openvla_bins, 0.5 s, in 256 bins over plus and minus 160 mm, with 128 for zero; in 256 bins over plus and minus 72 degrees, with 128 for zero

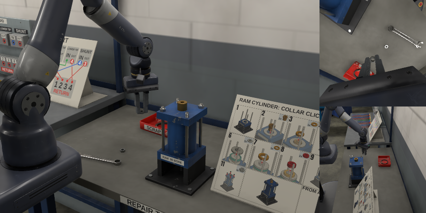R -63 11 1358, 1 93 36, -94 13 -31, 17. Base. Camera 665, -2 -93 -36

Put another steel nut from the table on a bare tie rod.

174 84 64 127 65 103 28 128 128 128
